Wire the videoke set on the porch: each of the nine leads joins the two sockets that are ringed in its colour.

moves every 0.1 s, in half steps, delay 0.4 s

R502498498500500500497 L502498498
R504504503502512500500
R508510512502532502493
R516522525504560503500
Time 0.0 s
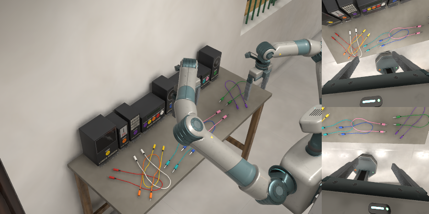C544 R629816597500600500577500564128e711762617 L536814563500600500577500564128e533760478

R522532536506584503493e531498497
R527540541508602501500e534494494
R531544544510612502493e530490491
R531544544510616500500e522492492
R529546542510618500493e516492493
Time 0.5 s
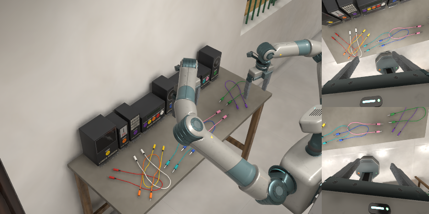C544 R631818600499600501588500547111e713762617 L536814563500600500577500564128e533760479

R529544542509618497500e505490493
R530546538509618497494e499490494
R528546536507618495500e491490496
R526546535507620493493e484492497
R524544535507620493500e480494498
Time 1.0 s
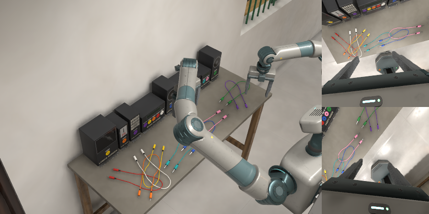C544 R636827609502600507596500471097e719761616 L536814563500600500577500564128e533760479

R522544535506618491493e480512509
R521544532504618491500e482528519
R521546532502618490493e488550532
R518546534502618490500e492550531
R516546533499618492493e498554532
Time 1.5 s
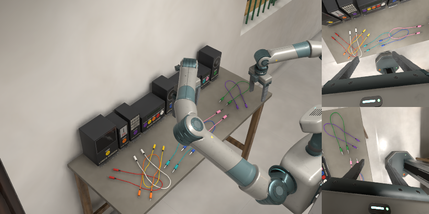C544 R641837616512599505543499410077e718759614 L536814563500600500577500564128e533760479

R514546533497618491500e505554529
R512546533495618493493e513560531 L501498496
R512546535495618493500e519564530
R510546536493618493494e526560525
R509546538493618495500e533554520
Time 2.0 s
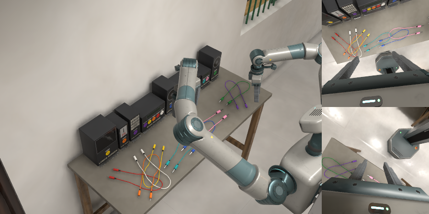C544 R645846624518598492463500407063e716766619 L536814563500600500577500564128e533760479

R507546540492618497493e541560520
R507544542492618499500e552562516
R506546544492620501494
R506544546492618501500
R506542546491614503497e562554503
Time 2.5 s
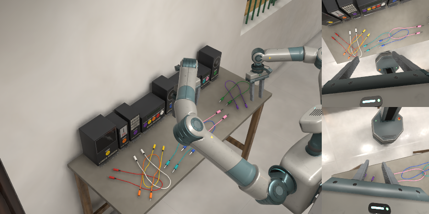C544 R646856631509596475406500465043e721778624 L536814563500600500577500564128e533760478

R505536540493598503500
R506530532495578503500
R504518521497552504500
hold
R500502502500512500500
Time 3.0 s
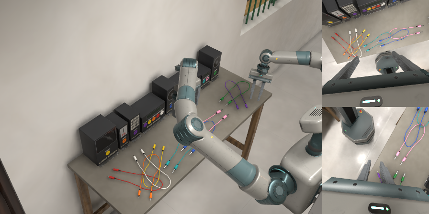C544 R647865641486595471410500544034e733788626 L536814563500600500577500564128e533760478

hold
hold
hold
B501500500
B507498503
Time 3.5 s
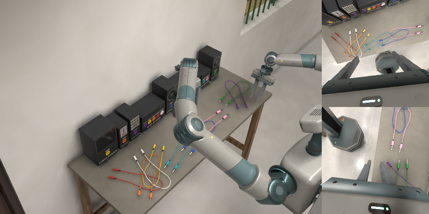C544 R648869644477594475427500568034e741793626 L536814563500600500577500564128e533760478

B517494507
B528489512
R497504506 B538486516
B545485519
B548484520
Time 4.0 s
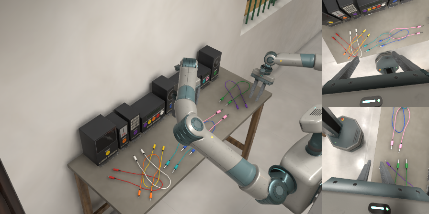C544 R647868645477594475427500568034e740793627 L536813563500600500576500564128e533760479

B547484520
B544485519
B538487516
B530489512
B520493508
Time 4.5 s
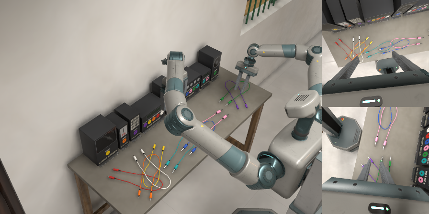C544 R626869667479594473422500563034e722793651 L520814577500600500572500569128e525760491

B509497504
hold
hold
hold
hold
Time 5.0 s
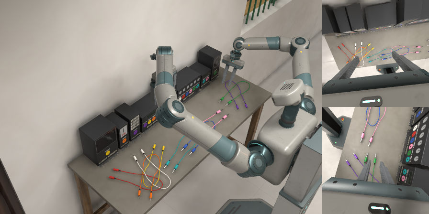C544 R611869681480594472419501559034e706793672 L509814586500600500569500573128e517760501

hold
hold
hold
hold
R501514496 L501498496
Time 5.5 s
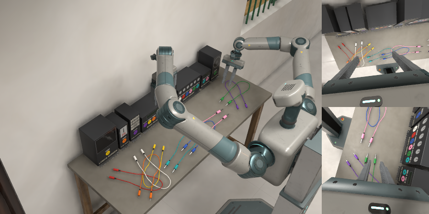C544 R611869680480594472419500559034e705793672 L510814585500600500569500573128e517760501

R498536498
R497558495
R497570495 L500500498
R497564493
R499550496
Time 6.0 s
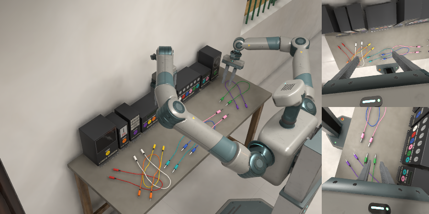C544 R611870680480594473419500559034e705793672 L510814585500600500569500573128e516760501

R499530496
hold
hold
hold
hold
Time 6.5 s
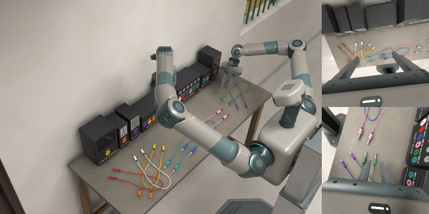C544 R610882679480594472419500559034e703798674 L510814586500600500569500573128e516760501

hold
hold
R501496496
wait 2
R499516494500500500496
R498538489500498500491e491528506
R496560487e484538509
R494570489e484542509
R496564491
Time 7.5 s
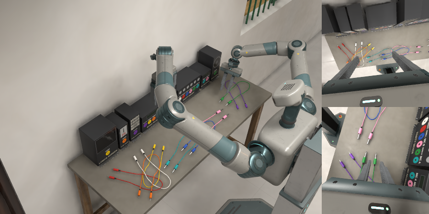C544 R610883679480594472419500559034e703799674 L510814586500600500569500573128e516760501

R497552493
R499532496
hold
hold
R500498498502500500475
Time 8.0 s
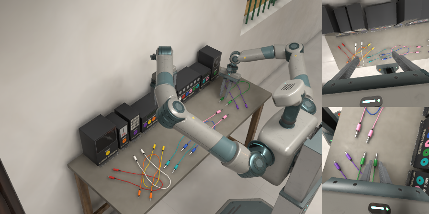C544 R609893678480594472419500558025e701805675 L510814586500600500569500573128e516760501

hold
hold
hold
hold
hold
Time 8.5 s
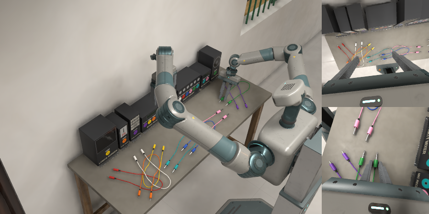C544 R609899677480594472419500558014e701807676 L510814586500600500569500573128e516760501

R501474496500492500500
R503446496500482500500
R504410499500464500500
R506390501500444500500
R511400508500420500500
R515426517500400498500e426476503
R518458526500388498500e414484503
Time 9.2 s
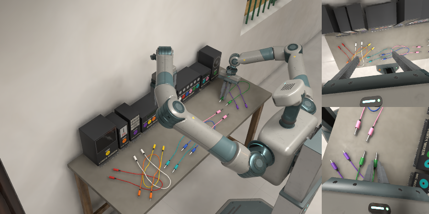C544 R609897677481594472418500557013e701806675 L510814586500600500569500573128e516760501

R519480530500384498500
R520492534500382500500
R520496536500382500500
R520498538500382500500
R517498540500380498500
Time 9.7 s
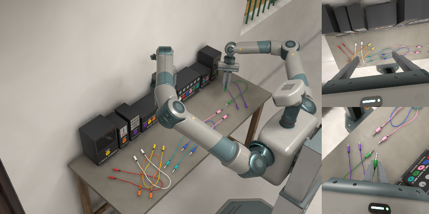C544 R611879680498594467400500504013e692800675 L510814586500600500569500573128e516760501

R517498542500380498500e452496495
R514498543500380498500e464494496
R513496543500382500500e480490496
R512496545500382500500e494488497
R510496545500382500500
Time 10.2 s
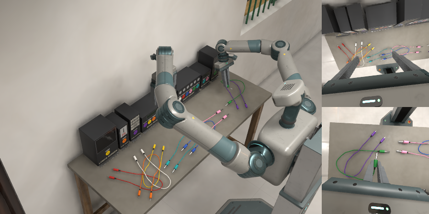C544 R615878688523594476429500430013e679801675 L510814586500600500569500573128e516760501

R508498546502382500500
R506498546502382500500
R504498543500380500500
R502496543500380500500
R501496541500382500500e561502501
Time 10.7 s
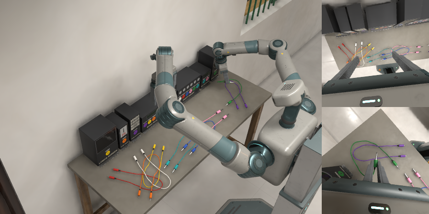C544 R618878697534594501504500400013e676798675 L510814585500600500569500573128e516760501

R499496540500382500500e571504499
R497498538500382500500e574508497
R498498536502380500500e578514496
R498498534502380500500
R498496532502380500500
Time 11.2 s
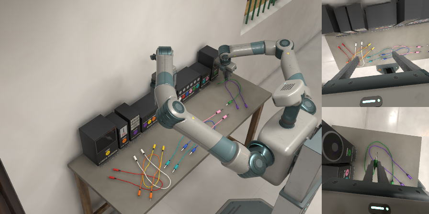C544 R618878707521594526576500436013e687798675 L510814585500600500569500573128e516760501

R496500532502382500500
R486516534502388500500
R477536538502400500500
R471548535502424500500
R472544530502450500500
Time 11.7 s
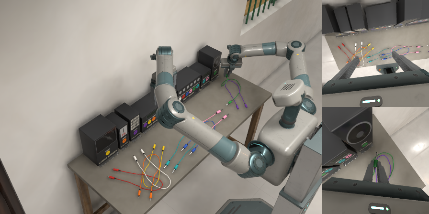C544 R618878714495594533599500513013e703801674 L510814586500600500569500573128e516760501

R481530517502472500500
hold
hold
hold
hold
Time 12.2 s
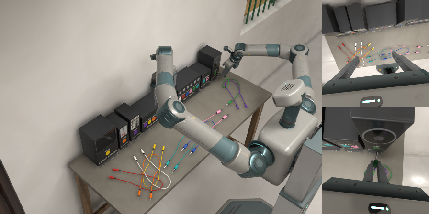C544 R614885722476594524572501569013e708807674 L510814586500600500569500573128e516760501

R500498498
R498498500
R496498501e483494503
R493498503
R493498505
R493498507
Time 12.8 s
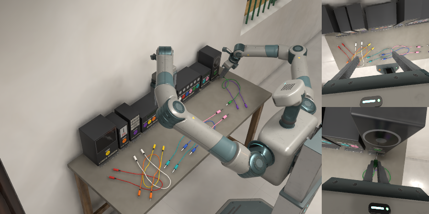C544 R612887723475594523568500573013e707808675 L510814586500600500569500573128e516760501

R488498508
R486498510
R481496513
R479496516
R476496518502500498500
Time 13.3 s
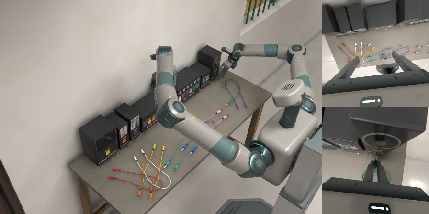C544 R611888724475594523568500573013e705808675 L510814586500600500569500573128e516760501

R476496520
R476496520502500500500
R474496522
R471496525
R471496525
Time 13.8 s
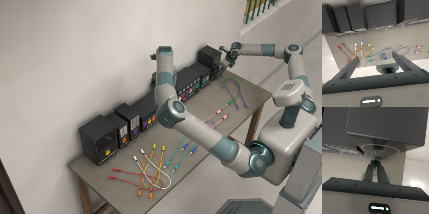C544 R608888727476594523568500573013e700808676 L510814586500600500569500573128e516760501

hold
R486494510
R498494500
R503494494
R503494492
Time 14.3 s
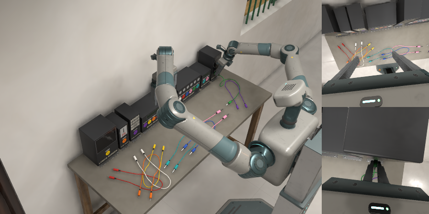C544 R605888730477595522568500573013e695808676 L510814585500600500569500573128e516760502

hold
hold
R499494494
hold
R499494494502498502512
